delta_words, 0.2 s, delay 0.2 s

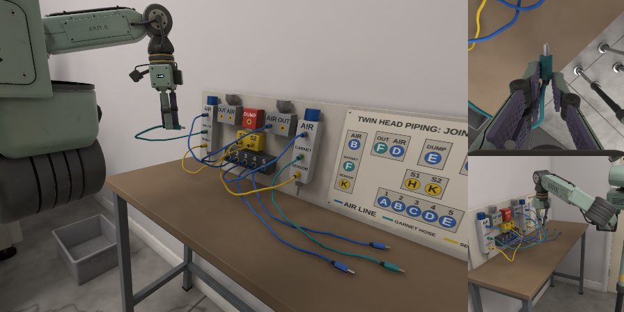R -172 109 626, 12 99 0, 9 -1 -100, 13. Base. Camera 353, 2 29 96, 100 -8 0

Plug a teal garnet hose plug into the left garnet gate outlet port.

R right 21 up 39 away 87 tipaway 1 ccw 27 close 13
